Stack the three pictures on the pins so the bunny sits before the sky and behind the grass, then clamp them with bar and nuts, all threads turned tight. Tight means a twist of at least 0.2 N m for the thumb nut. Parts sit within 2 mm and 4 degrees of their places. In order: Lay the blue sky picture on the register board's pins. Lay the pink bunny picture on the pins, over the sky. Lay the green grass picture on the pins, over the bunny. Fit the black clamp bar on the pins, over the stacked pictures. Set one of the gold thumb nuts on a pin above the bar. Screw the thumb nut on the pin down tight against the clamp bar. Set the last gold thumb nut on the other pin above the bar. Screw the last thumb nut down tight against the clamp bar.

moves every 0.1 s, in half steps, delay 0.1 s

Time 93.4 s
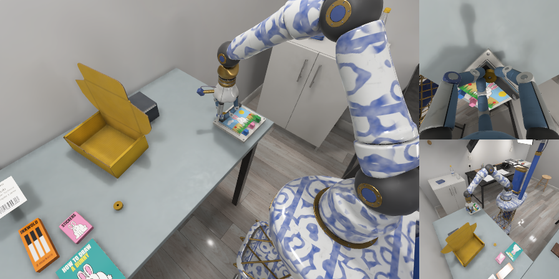C551 R513646401500600500541500591020t500482646i517511646m487490638e561537355

Rt500490501i507504500m485524509
Rt500496501i503500500m489521506
Ri500499501m499510503
Rm503502501
Rm504498500
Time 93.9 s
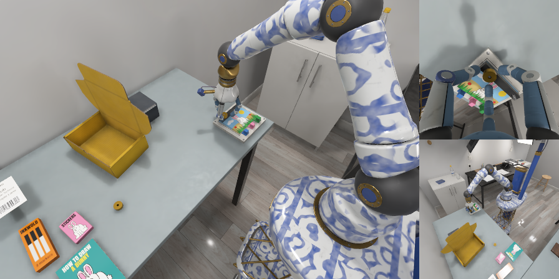C551 R514646401500600500540500592040t500473646i523514646m473515647e561537355

hold
hold
R500500500500470500500e513504508
R500500500500436500500
R502500500500412502500
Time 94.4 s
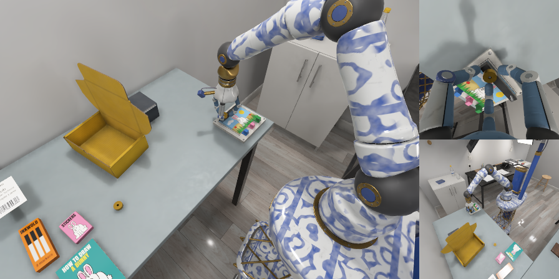C551 R514646401500600500526500597037t500473646i523514647m476513647e562537356

R500500500500398502500
R500500500500392500500e527512520
R500500500500390500500
R500500502500390502500
R500500500500390502500
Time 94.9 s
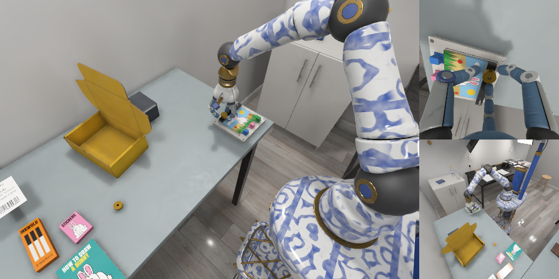C551 R514646401500600500435500576037t500473646i523514647m476513647e568540360

R502500500500390500500e529518520
R500500500500392500500t500502501i498498500m503499500
R500500500500406500500t500504501i496497500m505497500
R500500500500424500500t500504500i496497500
R500498500500456500500t500506500i495498500m505497500
